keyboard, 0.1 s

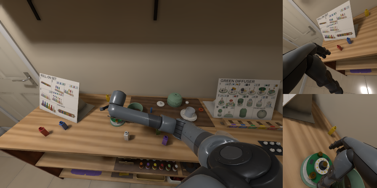R -175 517 459, 1 100 -1, -42 1 91, 71, tips 17 -13 122, 29 105 124, 6 43 75, -13 41 66. L -547 321 72, -1 100 -1, 43 -1 -90, 96, tips 17 13 122, 29 -106 123, 6 -107 125, -18 -107 121. Base. Head -25 38. Camera 612, 0 62 79, 100 0 0

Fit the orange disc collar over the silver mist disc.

R> d6 r2 w1 e1 x4 thumb 0 3 1 index 0 -3 0
